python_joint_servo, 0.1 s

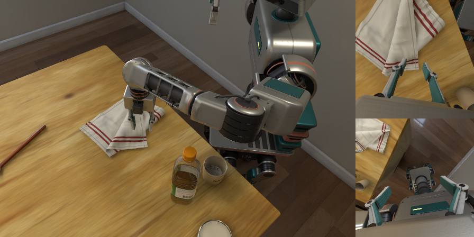R joints 151 4 -95 83 -74 119 -141, 341 39 358, 0 0 -100, 0 -100 0, 144. L joints 130 53 -126 97 -100 98 -85, 559 389 77, 1 0 -100, -100 2 -1, 53. Torso joints 253. Camera 416 988 877, 1 -63 -78, -99 -9 6
right.servo_j([2.640, 0.071, -1.658, 1.440, -1.287, 2.085, -2.461])
right.gripper.move(0.144)
left.servo_j([2.271, 0.917, -2.200, 1.689, -1.741, 1.714, -1.485])
left.gripper.move(0.053)
torso.move(0.253)

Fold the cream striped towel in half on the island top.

right.servo_j([2.639, 0.072, -1.659, 1.443, -1.287, 2.084, -2.460])
left.servo_j([2.285, 1.034, -2.200, 1.694, -1.829, 1.792, -1.438])
left.gripper.move(0.056)
